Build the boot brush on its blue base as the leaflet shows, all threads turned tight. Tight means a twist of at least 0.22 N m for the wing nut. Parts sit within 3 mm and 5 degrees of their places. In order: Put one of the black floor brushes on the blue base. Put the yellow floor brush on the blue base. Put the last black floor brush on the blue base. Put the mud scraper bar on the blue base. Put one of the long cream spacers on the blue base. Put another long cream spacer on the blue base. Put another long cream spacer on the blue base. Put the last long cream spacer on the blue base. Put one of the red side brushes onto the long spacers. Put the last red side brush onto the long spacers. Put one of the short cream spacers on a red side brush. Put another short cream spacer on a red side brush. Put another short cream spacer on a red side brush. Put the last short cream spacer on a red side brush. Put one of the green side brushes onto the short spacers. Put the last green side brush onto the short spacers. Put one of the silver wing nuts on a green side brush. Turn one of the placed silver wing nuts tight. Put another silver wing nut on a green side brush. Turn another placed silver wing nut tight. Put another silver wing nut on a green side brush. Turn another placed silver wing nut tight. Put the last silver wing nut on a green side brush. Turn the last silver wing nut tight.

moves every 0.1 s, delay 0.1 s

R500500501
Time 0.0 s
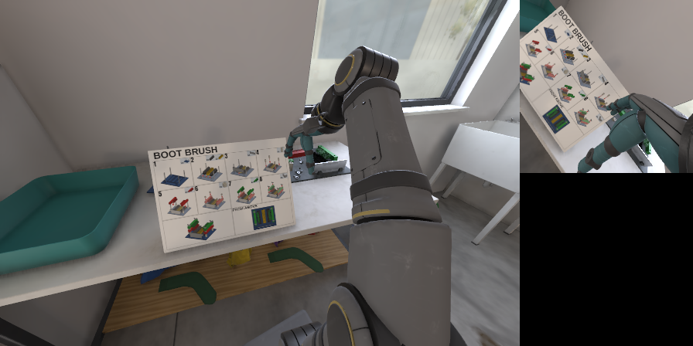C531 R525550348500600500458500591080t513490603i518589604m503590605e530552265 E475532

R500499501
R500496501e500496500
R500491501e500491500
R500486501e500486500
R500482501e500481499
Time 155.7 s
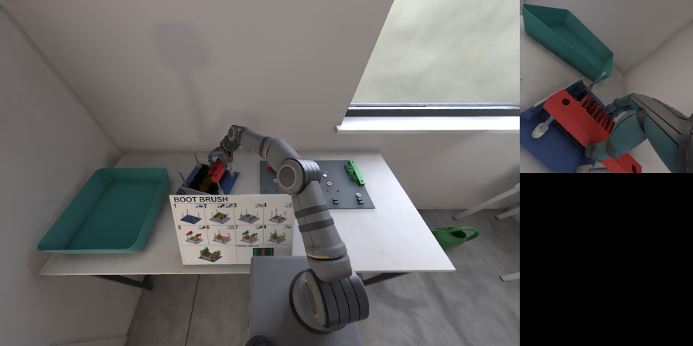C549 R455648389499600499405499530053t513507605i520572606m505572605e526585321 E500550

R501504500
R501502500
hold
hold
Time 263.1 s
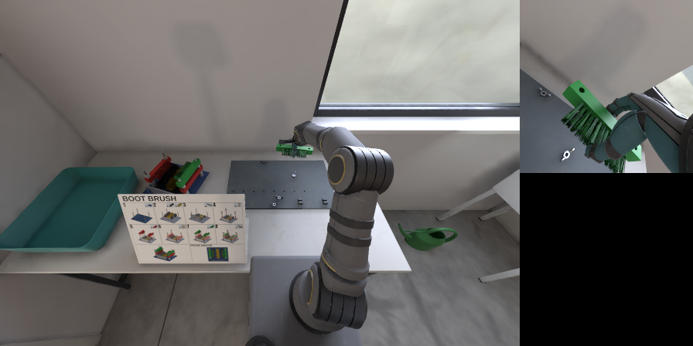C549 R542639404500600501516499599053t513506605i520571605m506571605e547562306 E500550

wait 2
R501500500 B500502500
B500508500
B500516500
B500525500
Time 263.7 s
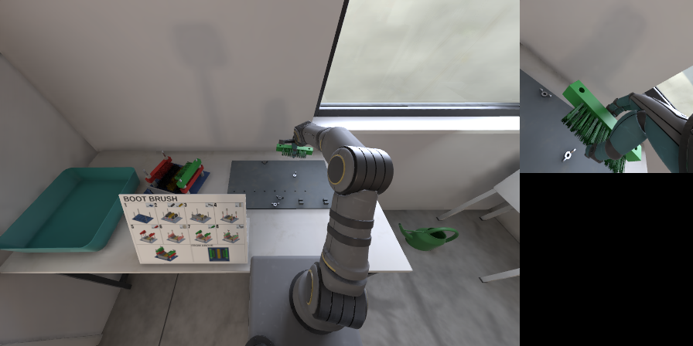C549 R541640404500600501516499599053t513506605i520571605m506571605e547562306 E500550

B500533500
B500541500
B500548500
B499554500
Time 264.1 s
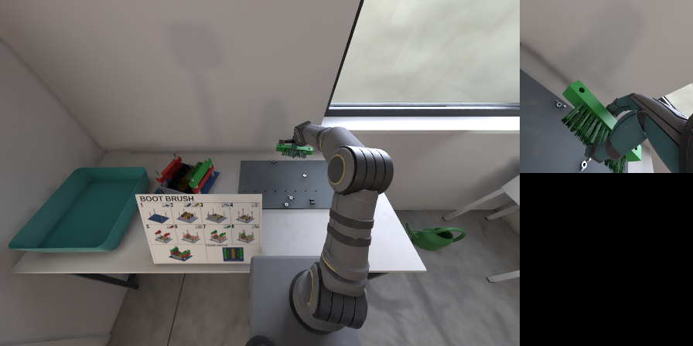C549 R541640404500600501516499599053t513506605i520571605m506571605e549562306 E500550

B499559500
B500563500
B500567500
B500569500
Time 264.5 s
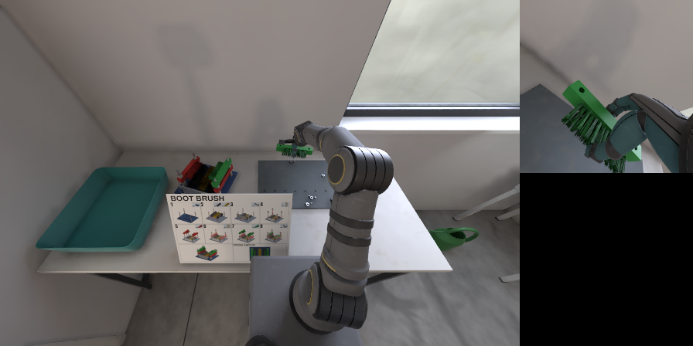C549 R542640404500600501516499599053t513506605i520571605m506571605e550562306 E500550

B500570499
B500570499
B499570500
B499568500
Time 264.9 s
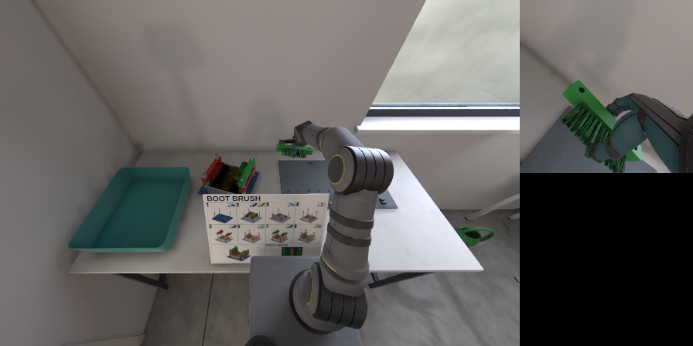C549 R542640404500600501516499599053t513506605i520571605m506571605e551562306 E500550

B500564500
B500560500
Rt499511499i501495500m499494499 B500555500
B500550500
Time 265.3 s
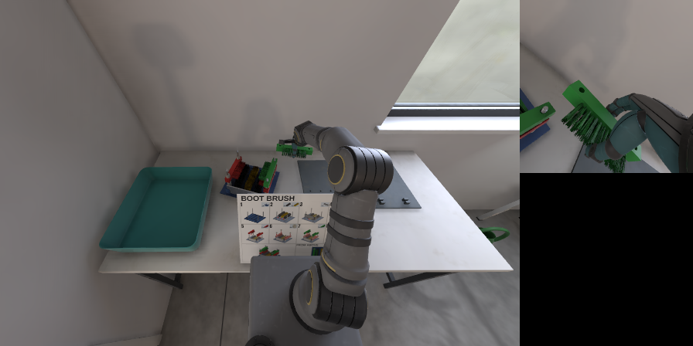C549 R542640404500600501516499599053t513506605i520571605m506571605e550562306 E500550

B500543500
B500535500
B500527500
B500519500
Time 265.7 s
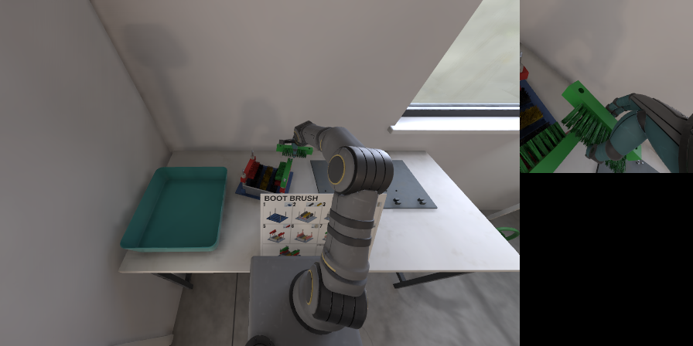C549 R542640404500600501516499599053t512506604i521571605m505571605e549562306 E500550

B500511500
hold
hold
Rt501511500i499496500
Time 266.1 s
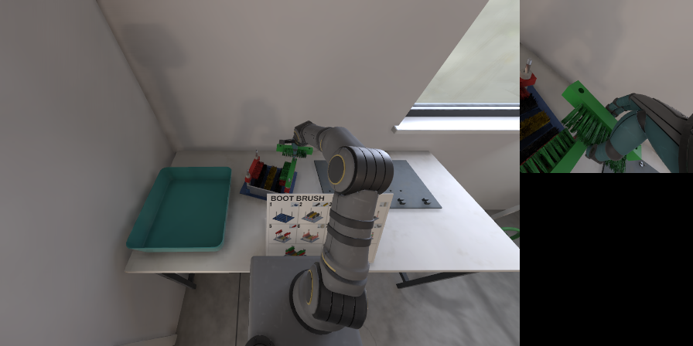C549 R542640404500600501516499599053t512506604i521571605m505571605e547562306 E500550

R500499500500499500500
hold
hold
hold
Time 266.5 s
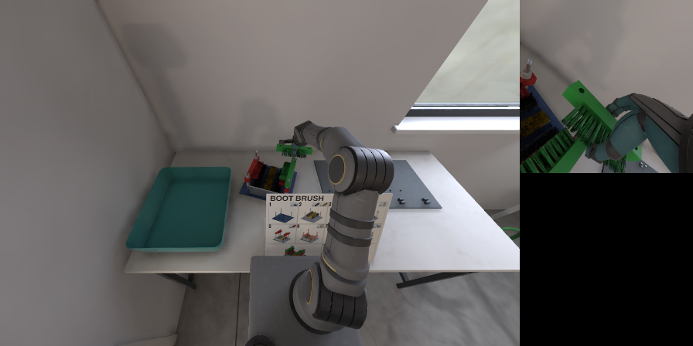C549 R542640404500600501515499599053t512506604i520571605m505571605e547562306 E500550

R491500500500491500500
R480501499500482500500
R471502498500475500500
R467502498500471500500
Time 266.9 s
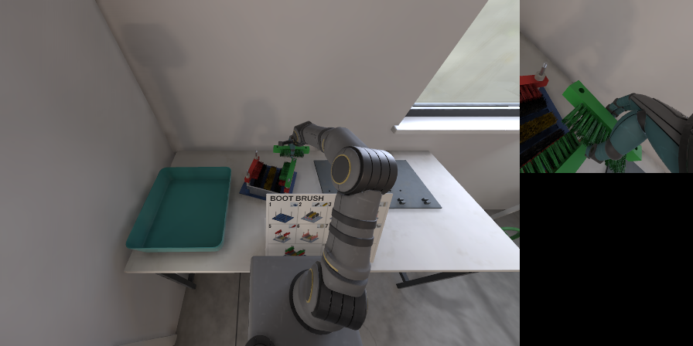C549 R537640404500600500501500600053t512506604i520571605m505571605e549562306 E500550

R465501499500469500500
R465501499500469500500
R465501499500469500500
R465501498500469501500
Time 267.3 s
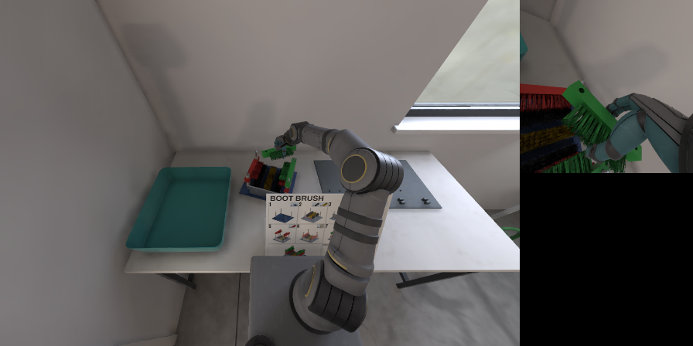C549 R522641403501600500458500591053t512506604i520571605m505571605e557568310 E500550

R466501499500468501500
R466501498500468500500
R466502499500469500500
R465502498500469500500
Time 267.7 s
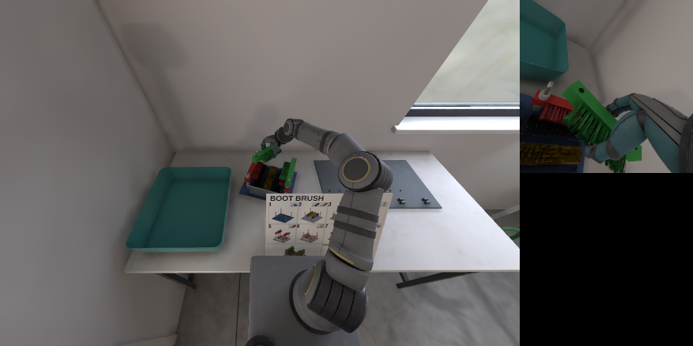C549 R511641403500600500429500570053t512506604i520571605m505571605e560575315 E500550

R467502498500471500500
R470503498500473500500
R476507499500478500500
R482512499500484501500
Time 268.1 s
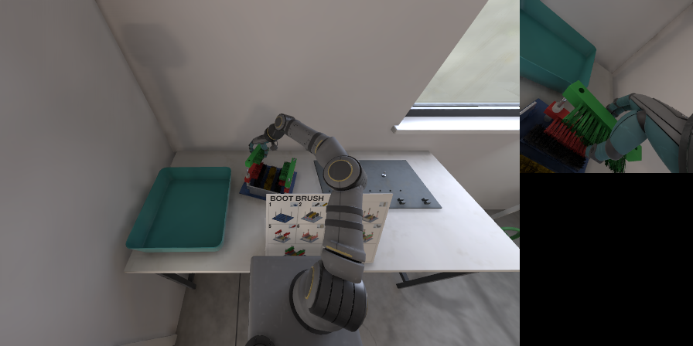C549 R499643402500600500408500540053t512506604i520571605m505571605e556586322 E500550

R490510499500491500500
hold
hold
hold
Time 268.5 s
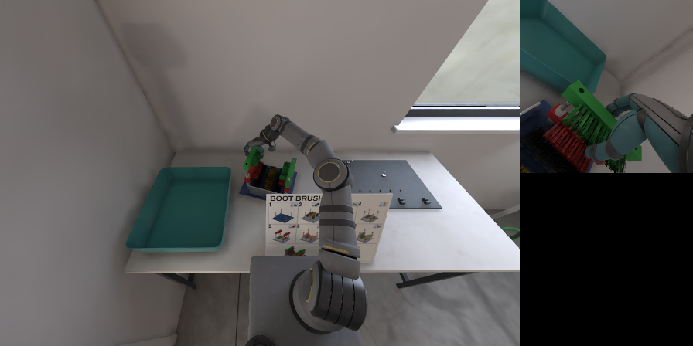C549 R495646402500600500405500530053t512506604i520571605m505571605e551592325 E500550

hold
hold
hold
R500498500
hold
hold
R501499500
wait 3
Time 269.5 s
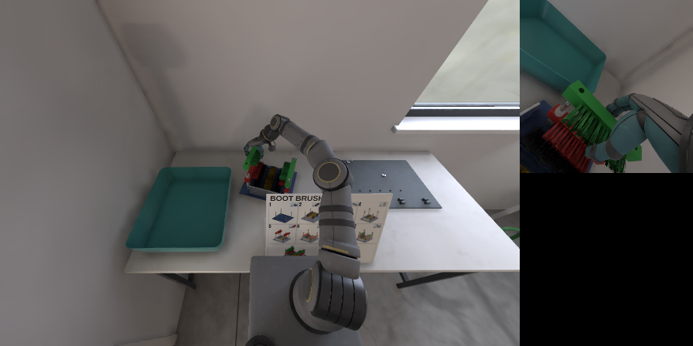C549 R495646402500600500405500530053t512506604i520571605m505571605e551592325 E500550

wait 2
R501500500
R501502499499500501500
R501504499
R501505499
R501505500
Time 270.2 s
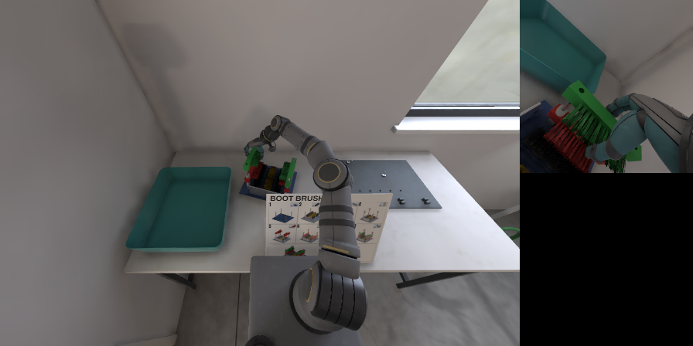C549 R495647402500600499405500530053t512506604i520571605m505571605e551592325 E500550

R501505500
R500505500
R500505500
hold
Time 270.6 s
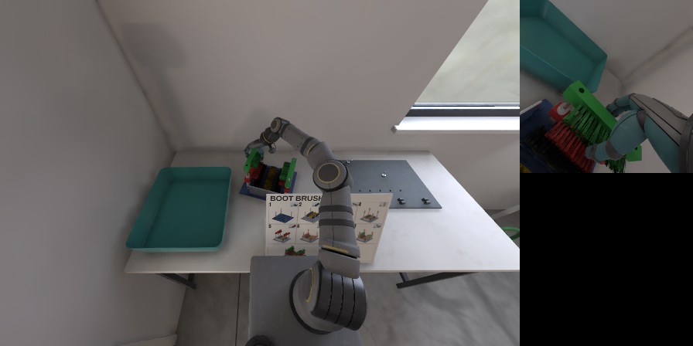C549 R495649402500600499405500530053t512506604i520571605m505571605e551594326 E500550

R501501500
hold
hold
R500509499
R500519499
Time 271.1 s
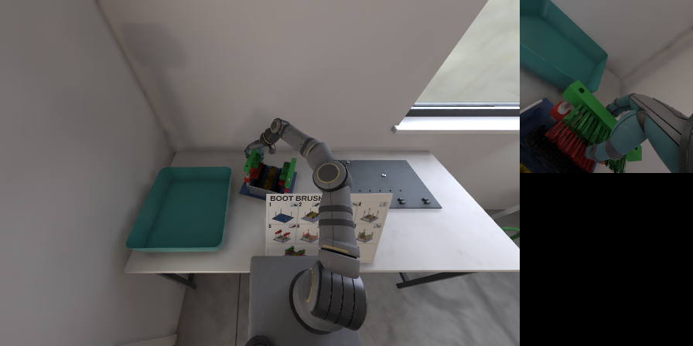C549 R495650402500600499405500530053t512506604i520571605m505571605e551594326 E500550

R501524500
R501521500
R501512500
hold
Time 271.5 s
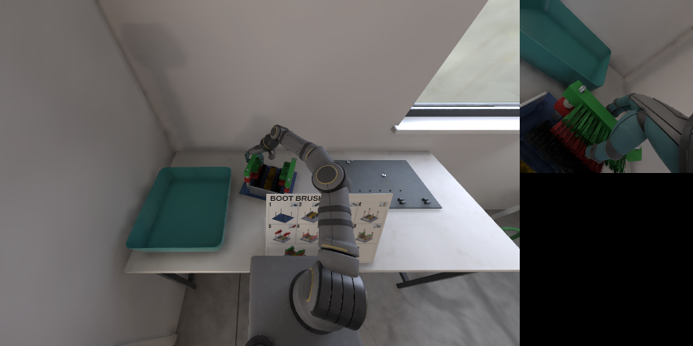C549 R495658402500600499405500530053t512506604i520571605m505571605e551597326 E500550

hold
hold
hold
R500500500t501506500i500498500m500497500
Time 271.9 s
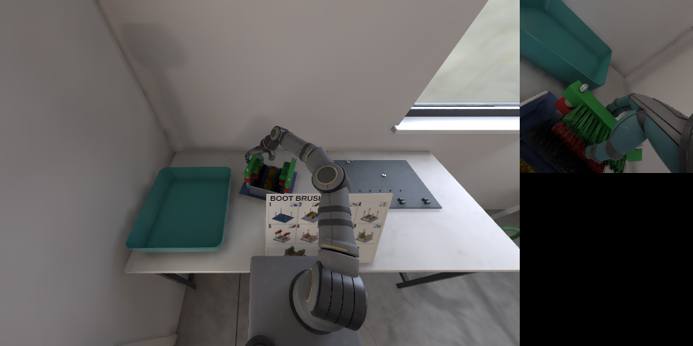C549 R495659402500600499405500530053t512506604i520571605m505571605e552597327 E500550

Rt499500500i500499500m500499500
Rt500499500i500501500m500501500
Rt500499500i500502500m500502500
Rt500498500i500503500m500503500
Rt500498500i500503500m500503500
Rt500493500i500507500m500507500
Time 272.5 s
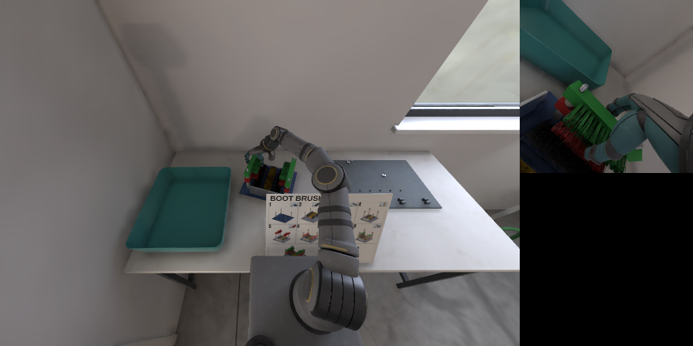C549 R495659402500600499405500530057t512504604i520574605m505573605e551598327 E500550

Rt500495500
hold
hold
hold
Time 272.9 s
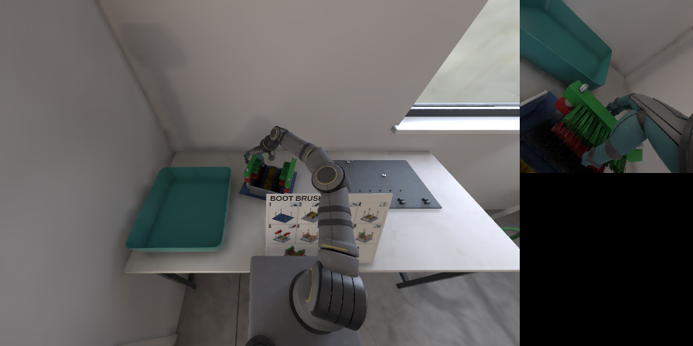C549 R495659402500600499405500530070t512498604i520580605m505580605e551598327 E500550

hold
R501488500
R502477500500501500500
R507469503500505500500
R512469504500508500500
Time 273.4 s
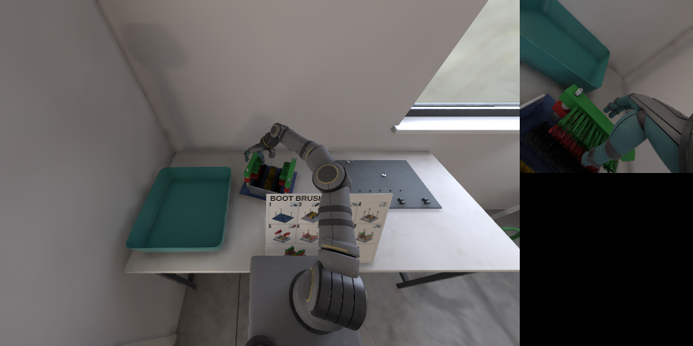C549 R495654402500600499405500531070t512498604i520580605m505580605e552596326 E500550

R511478504e506491496
R506490502500503500500
hold
hold
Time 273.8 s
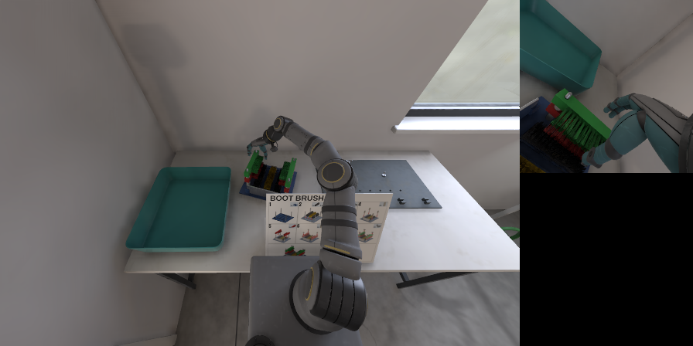C549 R499647404500600499407500537070t512498604i520580605m505580605e553592325 E500550

hold
R515495506500510500500t500503500i500497500m500497500
R531492513500520500500t500509500i500491500m500491500
R544489519500528500500t500512500i500488500m500488500
R547490520500530500500t500512500i500488500m500488500
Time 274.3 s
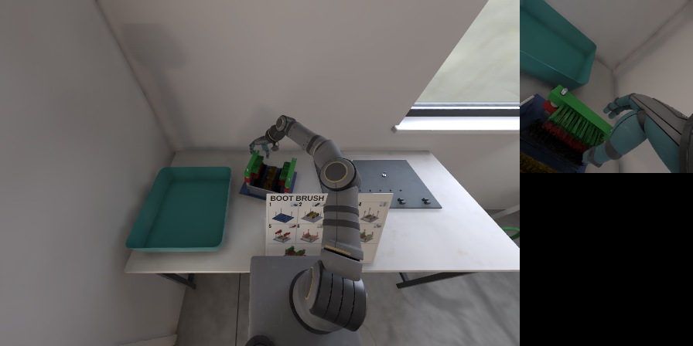C549 R503645406500600499412500547063t512501605i520577605m505577605e556589323 E500550

R545491520500529500500t500511500i500488500m500488500
R540492517501526500500t500510500i500495500m501495500
R525494511501516500500t500503500i500495500m501495500
R512497505t500503500i500497500m500496500
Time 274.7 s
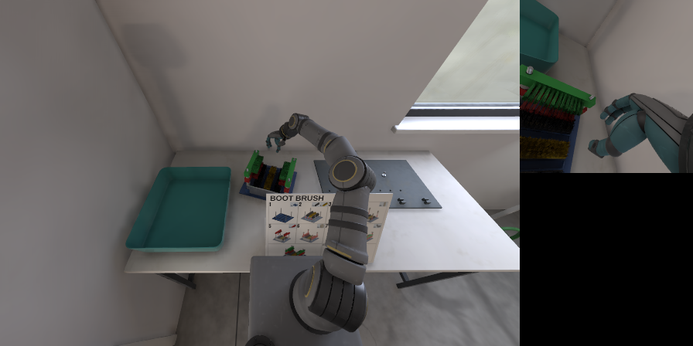C549 R519642413499600499435500576035t512515605i520563605m505563605e559584320 E500550

R503499501500502499500t501502500m500498500
Rt501515497i499493499m500493498
Rt500502500i500499500m500499500
hold
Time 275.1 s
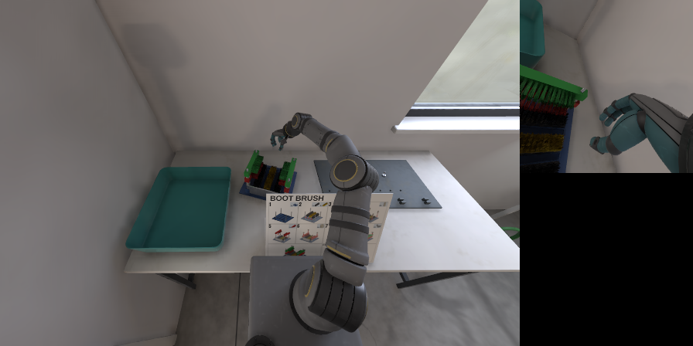C549 R522641414500600500440500580025t513521604i520558605m506559605e559583320 E500550

B500494500
B500484500
Rm500501500 B500472500
B500462500
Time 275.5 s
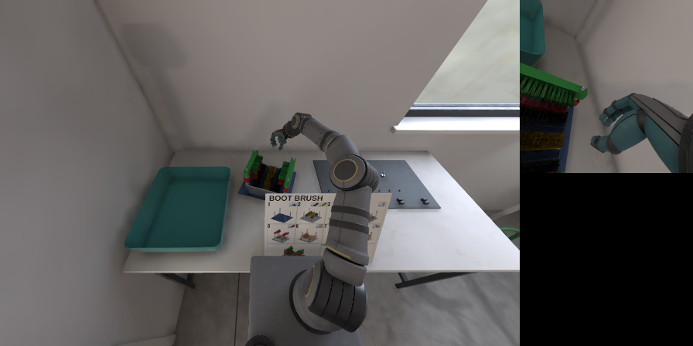C549 R523641414500600500440500580026t512520605i520559605m505559605e560583320 E500550

B501453500
B501445500
B501439500
B500436500
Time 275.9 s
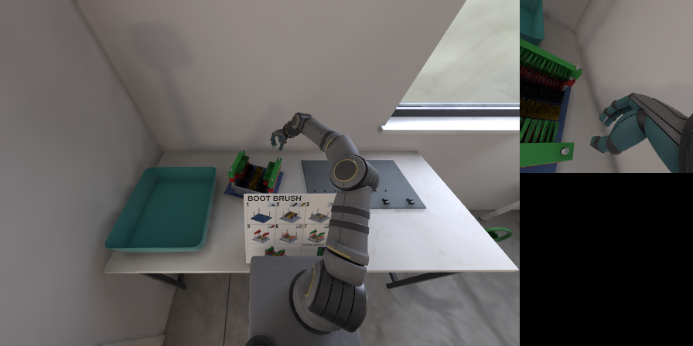C549 R523641414500600500440500580027t512520605i520559605m505559605e563583319 E500550

B500434500
B500434500
B501436500
B501441500
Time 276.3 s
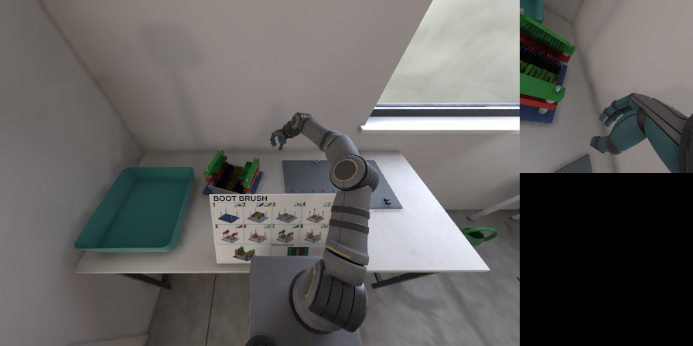C549 R522641414500600500440500580027t512520605i520559605m505559605e559583320 E500550

B501447500
B500455500
B500464500
B500474500
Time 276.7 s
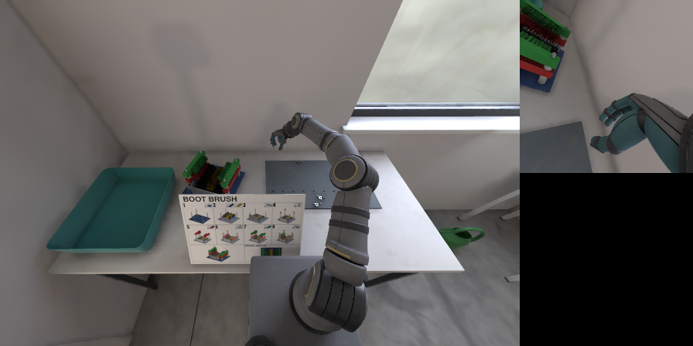C549 R522641414500600500440500580027t512520605i520559605m505559605e558583319 E500550

B500486500
hold
hold
hold
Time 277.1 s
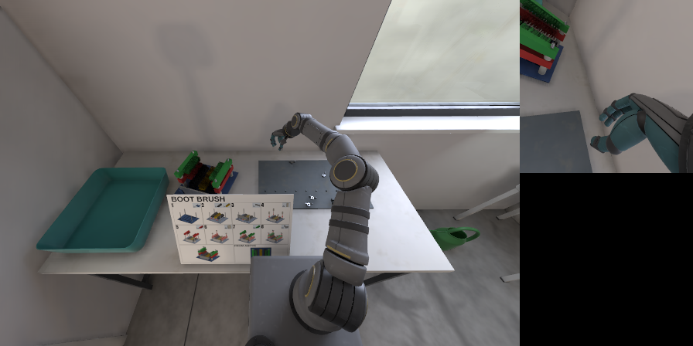C549 R522641414500600500440500580027t512520605i520559605m505559605e558583320 E500550

hold
hold
hold
R513514505500508500500
